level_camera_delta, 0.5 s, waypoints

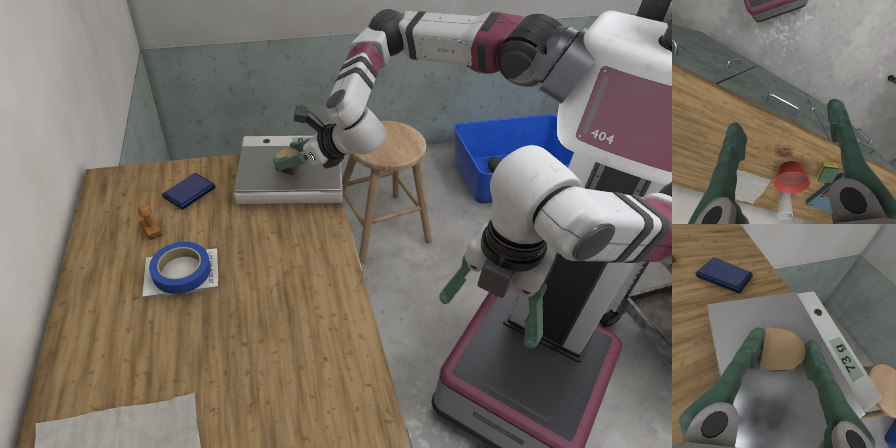R -94 684 906, -71 58 41, 50 0 86, 48. L 198 555 409, 0 100 0, 82 0 -58, 100. Camera 756, 0 70 72, 100 0 0

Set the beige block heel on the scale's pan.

R500500500500500500520 L500500500
